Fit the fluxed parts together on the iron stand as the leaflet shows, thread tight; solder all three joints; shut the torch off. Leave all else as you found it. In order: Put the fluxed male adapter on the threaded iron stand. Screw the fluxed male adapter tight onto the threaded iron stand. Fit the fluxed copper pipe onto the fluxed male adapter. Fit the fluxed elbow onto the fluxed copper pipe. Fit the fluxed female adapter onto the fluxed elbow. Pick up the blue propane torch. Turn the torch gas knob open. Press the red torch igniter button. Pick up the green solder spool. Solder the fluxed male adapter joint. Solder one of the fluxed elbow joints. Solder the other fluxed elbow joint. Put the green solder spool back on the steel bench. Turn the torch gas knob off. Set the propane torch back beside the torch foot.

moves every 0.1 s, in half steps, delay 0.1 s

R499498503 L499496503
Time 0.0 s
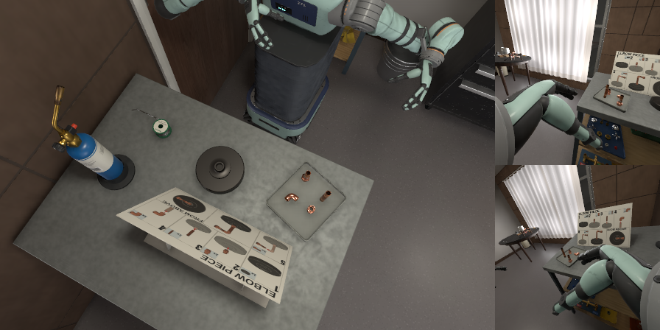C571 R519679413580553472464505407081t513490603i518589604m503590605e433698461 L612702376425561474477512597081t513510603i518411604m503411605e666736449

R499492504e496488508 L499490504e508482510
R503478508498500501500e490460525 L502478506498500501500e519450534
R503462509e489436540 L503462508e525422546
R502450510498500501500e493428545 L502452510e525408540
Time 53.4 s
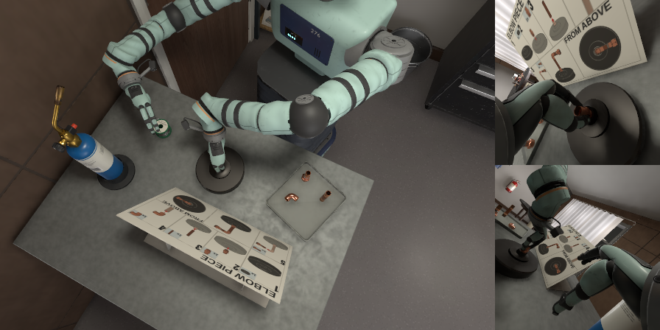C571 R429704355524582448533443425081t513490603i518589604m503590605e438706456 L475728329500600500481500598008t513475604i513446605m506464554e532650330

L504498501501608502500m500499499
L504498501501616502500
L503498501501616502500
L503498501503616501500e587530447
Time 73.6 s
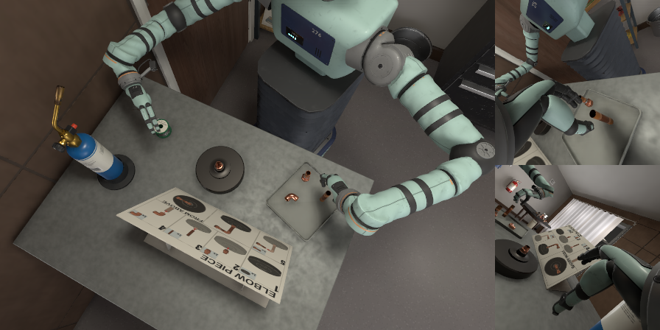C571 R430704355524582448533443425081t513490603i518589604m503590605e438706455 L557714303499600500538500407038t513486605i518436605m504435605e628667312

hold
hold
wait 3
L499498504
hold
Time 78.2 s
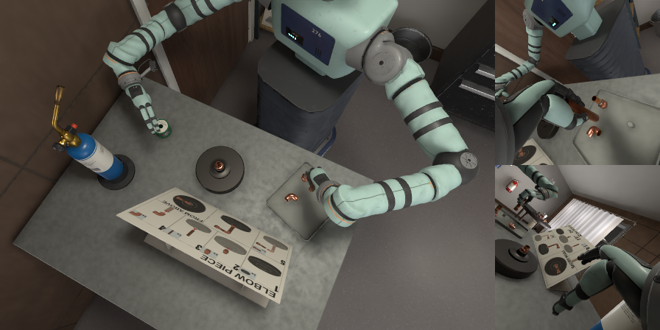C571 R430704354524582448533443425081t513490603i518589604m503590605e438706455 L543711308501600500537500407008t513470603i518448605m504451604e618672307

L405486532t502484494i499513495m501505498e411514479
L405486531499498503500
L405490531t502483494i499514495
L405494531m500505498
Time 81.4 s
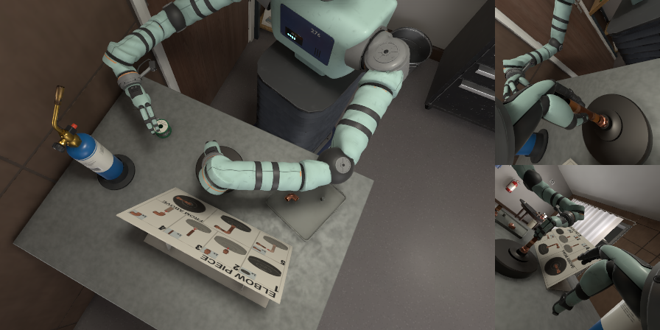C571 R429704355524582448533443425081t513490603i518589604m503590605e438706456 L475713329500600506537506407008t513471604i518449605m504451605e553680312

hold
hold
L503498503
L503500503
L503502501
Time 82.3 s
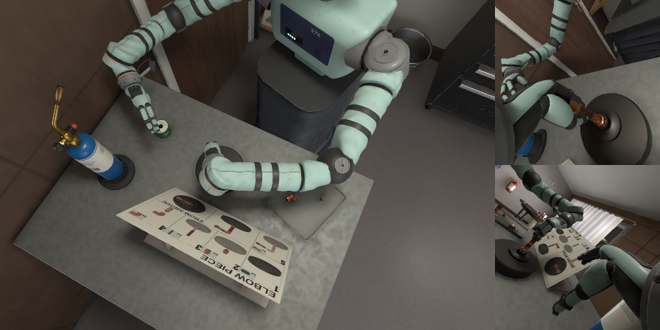C571 R429704355524582448533443425081t513490603i518589604m503590605e438706456 L475715329500600506537505407008t513471604i518449605m504451605e553681312

L503510501
hold
hold
Lt502486495i499511496m500504498
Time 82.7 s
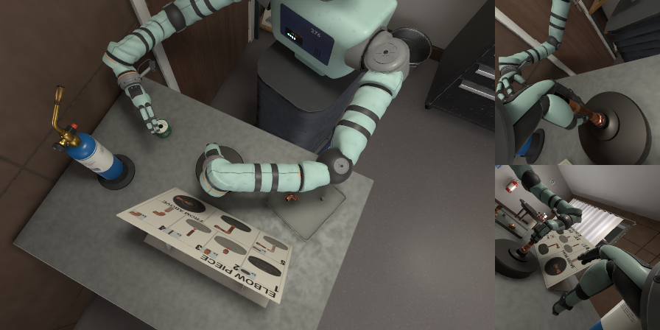C571 R429704355524582448533443425081t513490603i518589604m503590605e438706456 L475717329500600506537506407008t513471604i518449605m504451605e553683313

Lt502488496i499510496m500503498
Lm500503499
hold
hold
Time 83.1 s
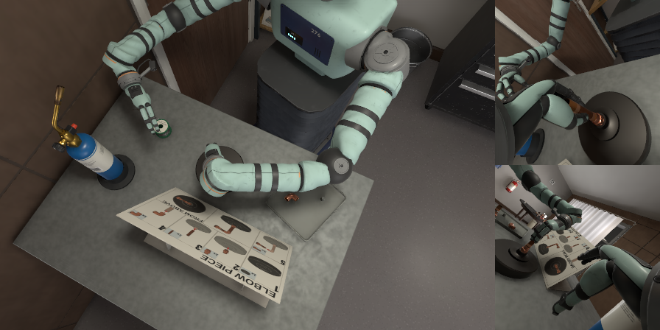C571 R429704355524582448533443425081t513490603i518589604m503590605e438706456 L475717329500600506537505407008t513471604i518449605m503452604e553683313

hold
L503494501
L503492501
L503492501
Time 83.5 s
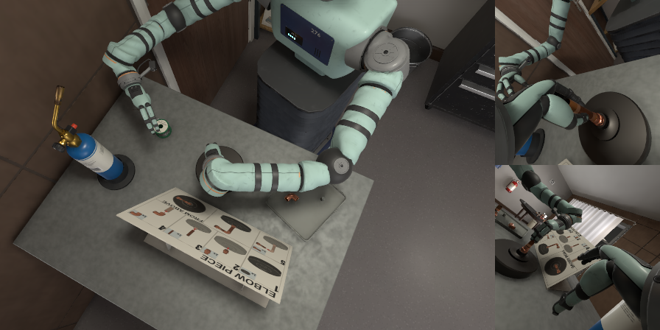C571 R429704355524582448533443425081t513490603i518589604m503590605e438706456 L475717329500600506537505407008t513471604i518449605m503452605e553683313

Lt501487495
Lt501485495i499512496m501504498
Lt502483494i499513495
Lt502482493i499514495m500505498
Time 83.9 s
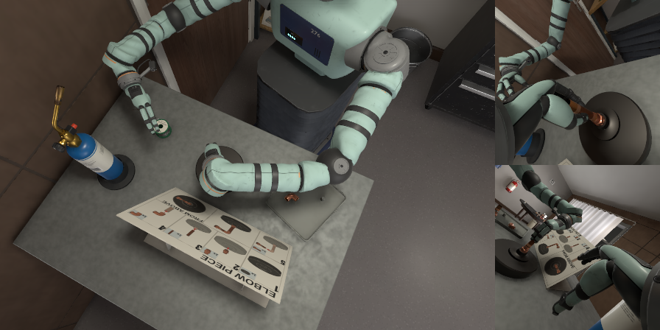C571 R429704355524582448533443425081t513490603i518589604m503590605e438706456 L475717329500600506537505407008t513471604i518449605m504452605e553682313

Lt502486495i499512496m500504499
Lt501489497i499510497m500502499
L503496501t501490497i499509497
L504490501t501491497i499508497
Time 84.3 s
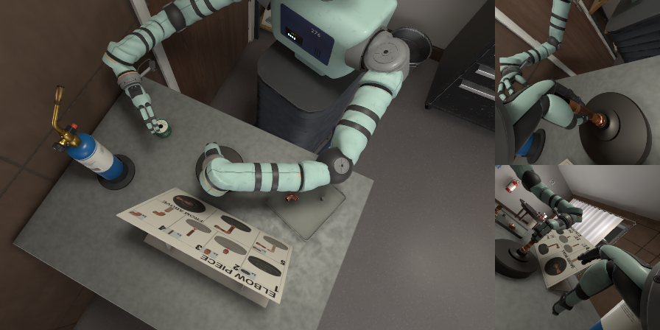C571 R429704355524582448533443425081t513490603i518589604m503590605e438706456 L475716329500600506537505407008t512471604i518449605m503452605e553682313

L504484501t501492497i499507497
L503486501m500501499
Lt501491497
L503500501t502488496i500509497m500502499
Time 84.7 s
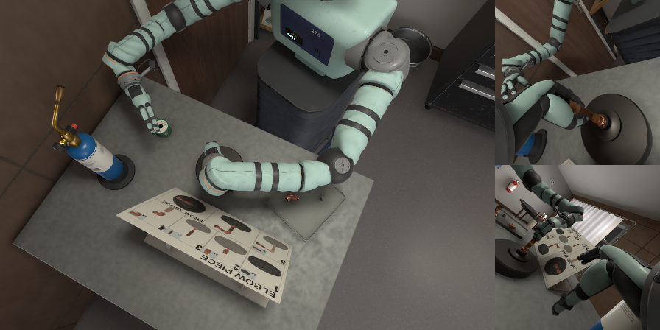C571 R429704355524582448533443425081t513490603i518589604m503590605e438706456 L475714329500600506537505407009t512472604i517449605m503451605e553681312

L503506501t502487496m501503499
L503510501
L504512501t501488496
L504510501
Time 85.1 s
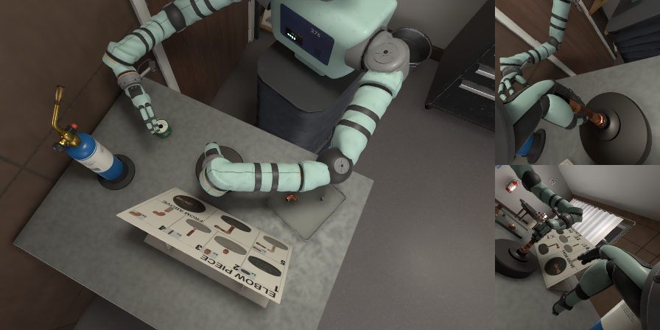C571 R429704355524582448533443425081t513490603i518589604m503590605e438706456 L475716329500600506537505407008t513471604i518449605m504451605e553682313

L503508501
L503510501t501487496i499511497
L503512501t502485495i499512496m500504499
Lt503483493i499513495m500505498
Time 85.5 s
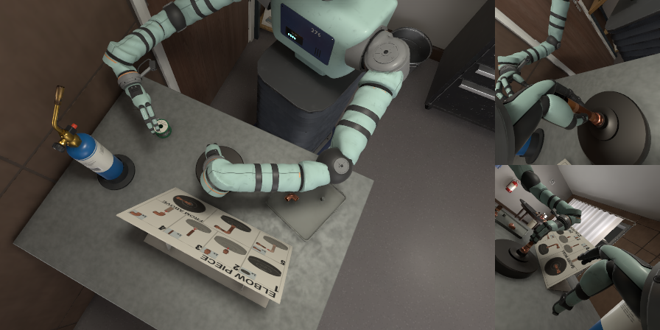C571 R429704355524582448533443425081t513490603i518589604m503590605e438706456 L475718329500600506537506407008t512471604i518449605m504451605e553683313

Lt503482493
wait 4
Lt503483493
hold
Lt503484494i499512495m500504498
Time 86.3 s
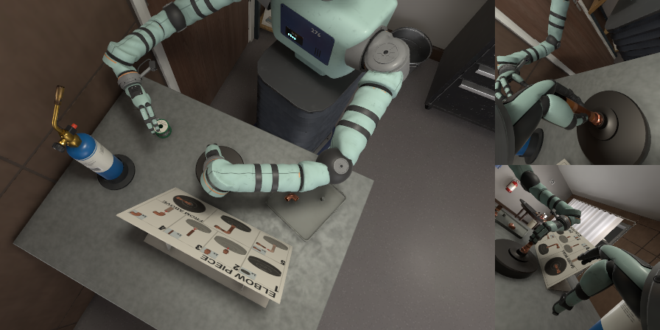C571 R429704355524582448533443425081t513490603i518589604m503590605e438706455 L475719329500600506537506407007t512471604i518449605m504452604e553684313

Lt503483493
hold
hold
L503498501
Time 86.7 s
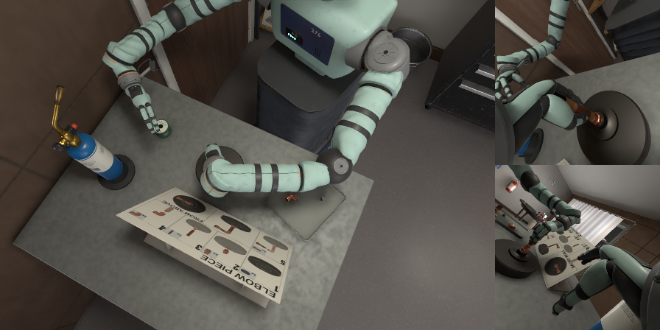C571 R429704355524582448533443425081t513490603i518589604m503590605e438706455 L475719329500600506537506407007t512471603i517449605m503452604e553684313

L503496501
L503494501
L503492501
L503490501t503488497i500510497m500502500
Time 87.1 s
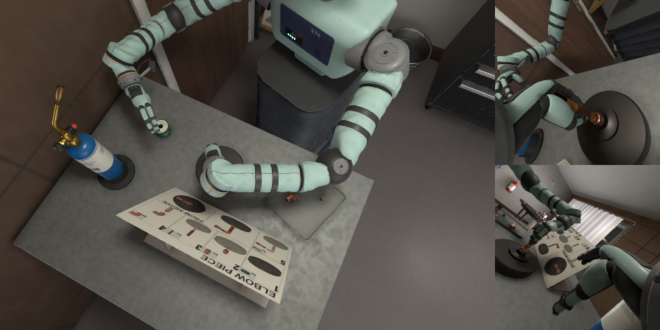C571 R429704355524582448533443425081t513490603i518589604m503590605e438706456 L475718329500600506537505407008t512471603i517449605m503452604e553684313

Lt503487496
Lt503485495i499512496m500503499
L504496501t502489496i499510497m500502499
Lt501491497i499509497
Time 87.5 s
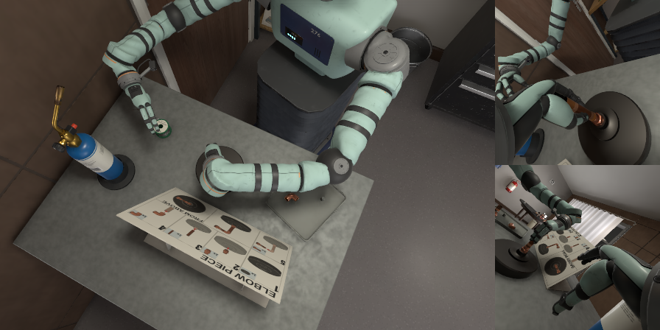C571 R429704355524582448533443425081t513490603i518589604m503590605e438706456 L475718329500600506537505407008t513470604i517448605m503452605e553683313

hold
hold
L503490501
L503484501
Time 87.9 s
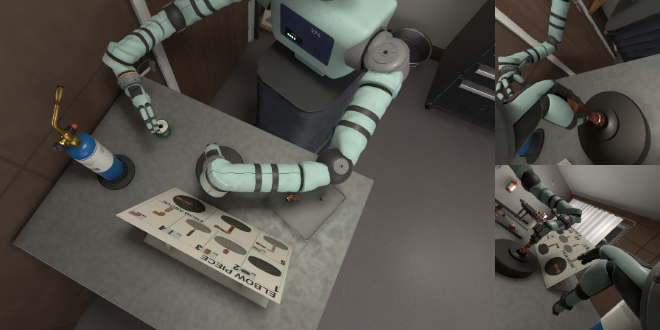C571 R429704355524582448533443425081t513490603i518589604m503590605e438706456 L475717329500600506537506407008t513471604i517448605m503452605e553683313

L503482501
L503484501
L504488501
hold
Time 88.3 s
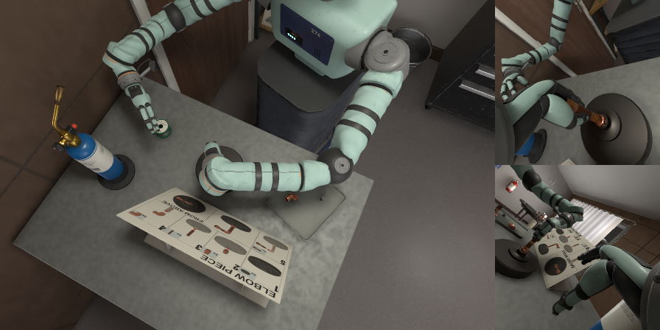C571 R429704355524582448533443425081t513490603i518589604m503590605e438706456 L475714329500600506537505407008t513471604i517448605m503452605e553681313

L503496501
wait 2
L503500501
L503504501
L503506501t500490497
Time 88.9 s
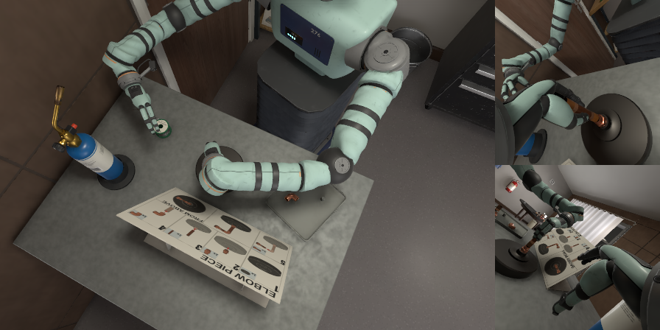C571 R429704355524582448533443425081t513490603i518589604m503590605e438706456 L475714329500600506537505407008t513471604i517448605m503452605e553681313

L503506501
L503508501
L503512501
L504512501
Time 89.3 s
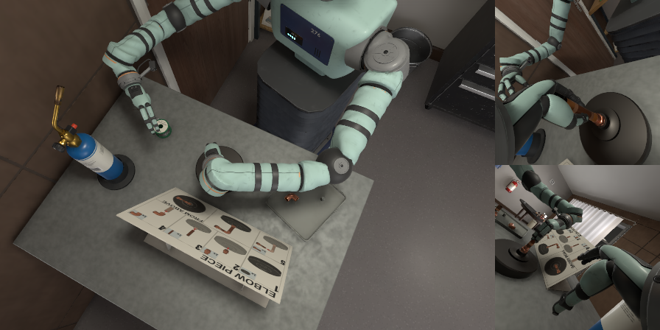C571 R429704355524582448533443425081t513490603i518589604m503590605e438706456 L475717329500600506537506407008t512471604i517449605m503452605e553683313

L504510501
L503504501
Lt501489496
Lt501487495i500510496m501503499
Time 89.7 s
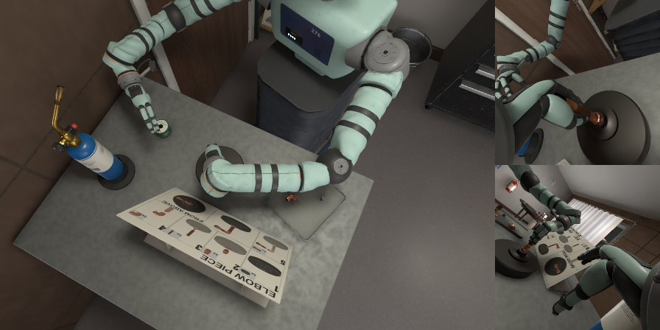C571 R429704355524582448533443425081t513490603i518589604m503590605e438706456 L475719329500600506537506407008t512471604i517449605m503452605e553684313

Lt501485495i500512496
Lt502483494i500513495m501504499
Lt502483493m500504498
Li498513495m500505498
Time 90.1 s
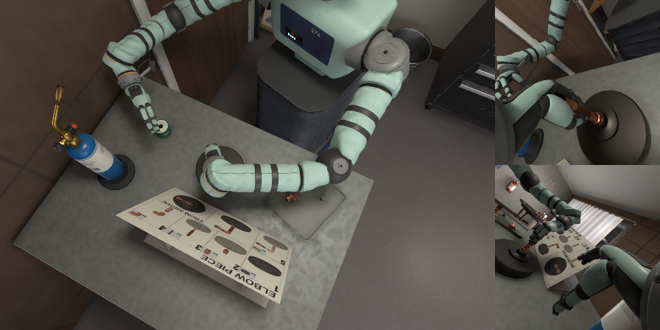C571 R429704355524582448533443425081t513490603i518589604m503590605e438706455 L475719329500600506537506407007t511470604i518449605m504451605e553684313

Lt503484494m500504498
hold
L504500499
L505500496
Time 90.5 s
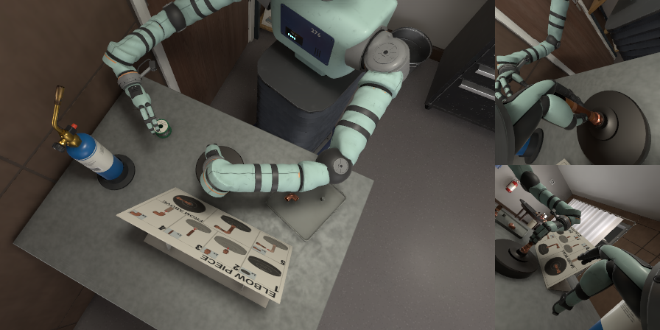C571 R429704355524582448533443425081t513490603i518589604m503590605e438706456 L475719329500600506537506407007t512470604i517449605m503452605e553684313

hold
hold
hold
L503498501
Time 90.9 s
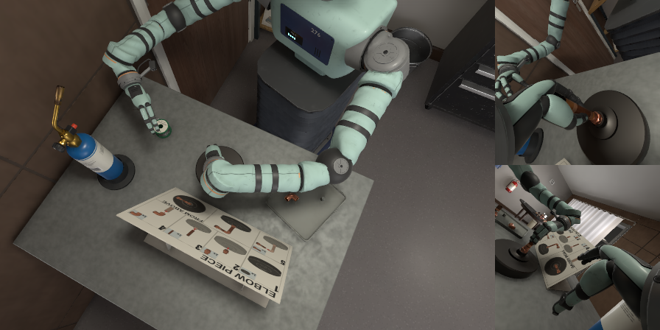C571 R429704355524582448533443425081t513490603i518589604m503590605e438706456 L475719329500600506537506407008t512470604i517449605m503452605e553684313

hold
hold
hold
L503496501
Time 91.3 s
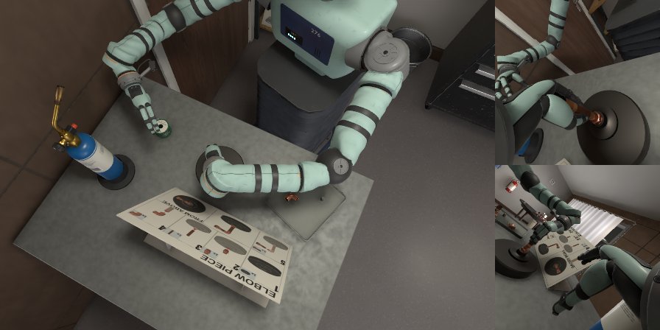C571 R429704355524582448533443425081t513490603i518589604m503590605e438706456 L475719329500600506537506407008t512471604i517449605m503452605e553684313

hold
hold
hold
L504498501t502488496i500509497m500503499
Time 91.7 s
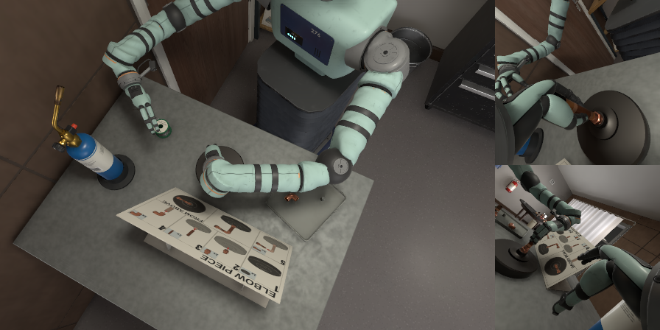C571 R429704355524582448533443425081t513490603i518589604m503590605e438706456 L475719329500600506537506407008t512471604i517449605m503452605e553684313

Lt501496499i500503499m500501500
L504500499t500501500i500499500m500499500
Lt500501500i500499500m500498500
Lt500502500i500499500m500498500
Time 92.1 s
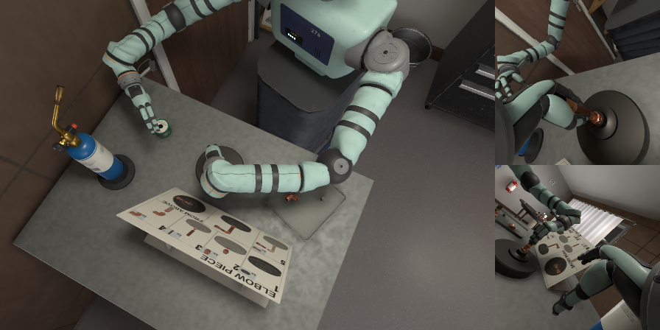C571 R429704355524582448533443425081t513490603i518589604m503590605e438706456 L476719329500600506537506407010t512472604i517447605m503450605e553684313

Lt500503500i500498500m500498500
Lt500507500i500494500m500492500
Lt500512500i500487499m500486500
Lt501512500
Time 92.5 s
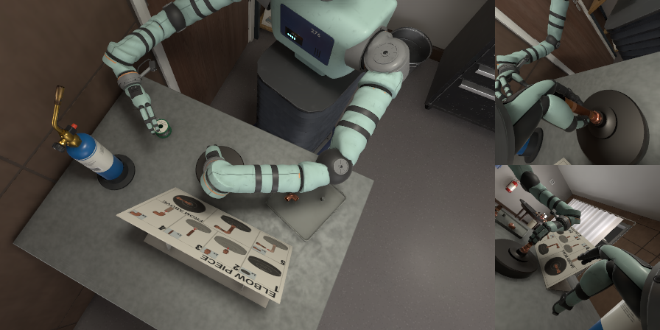C571 R429704355524582448533443425081t513490603i518589604m503590605e438706456 L476719328500600506537505407021t512477604i517442605m503445605e553684313

Li500494500
hold
hold
Li501501500
hold
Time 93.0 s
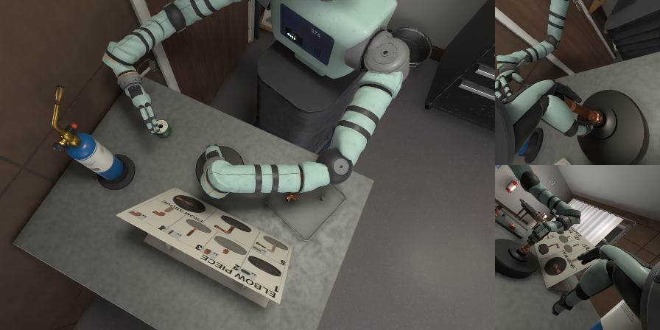C571 R429704355524582448533443425081t513490603i518589604m503590605e438706456 L476719328500600506537505407040t513487604i518434605m503435605e553684313

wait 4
L503492501
L503468501
L505440502
L513420500
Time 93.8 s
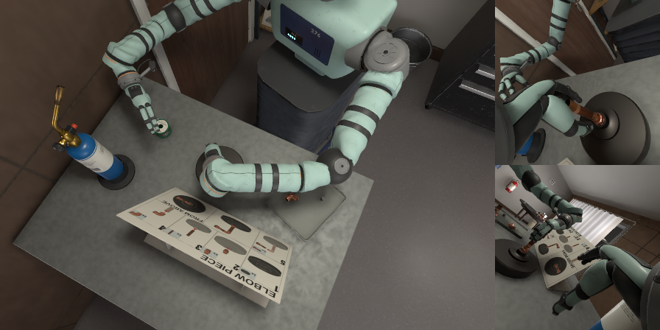C571 R429704355524582448533443425081t513490603i518589604m503590605e438706456 L476714329500600506537505407040t513487604i518435605m503435605e553682313

L528418494498502501500
L559452481498506501500
L586490468497510499500
L599510462496512499500
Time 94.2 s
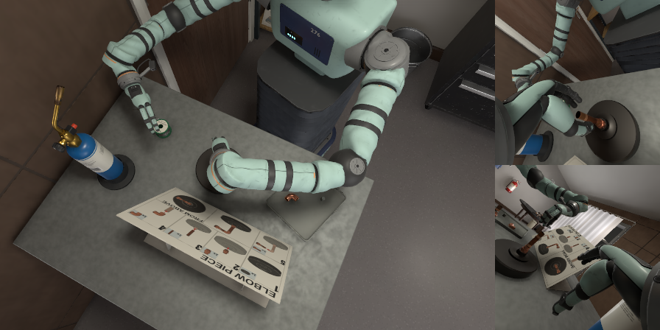C571 R429704355524582448533443425081t513490603i518589604m503590605e438706456 L484702326499600504535504406040t513487604i518435605m503435605e559675309

L597516462496512499500
L585520469497510497500
L571524474497510497500
L560528478497512497500
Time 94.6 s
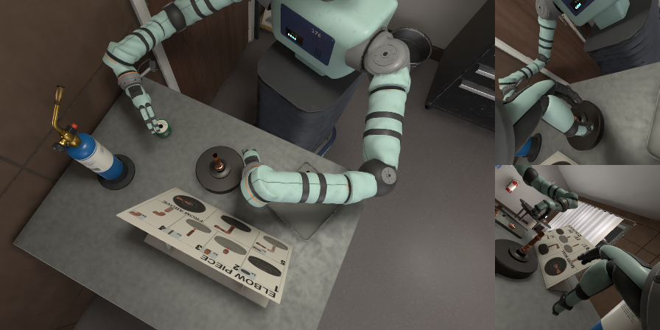C571 R430704355524582448533443425081t513490603i518589604m503590605e438706456 L504706317499600500527501404040t513487604i518435605m503435605e576677303

L555530482497512497500
L553532483495510498500
L551534481496510499500
L551534481496510499500
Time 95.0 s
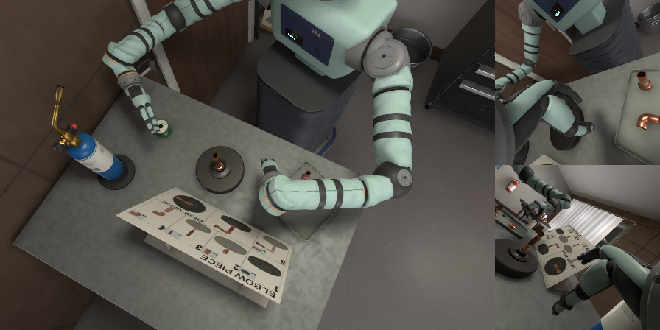C571 R429704355524582448533443425081t513490603i518589604m503590605e438706456 L516713313500600497519497402040t513487604i518435605m503435605e587679302

L551532483495510498500
L551530483495512498500
L549530482496512499500
L544528486496510499500
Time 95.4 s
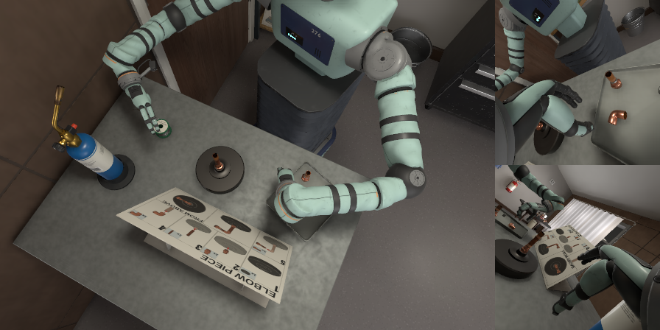C571 R430704355524582448533443425081t513490603i518589604m503590605e438706456 L527721308500600493511494401040t513487604i518435605m503435605e595682303

L536522489497506499500
L521510494497504499500
hold
L501498502
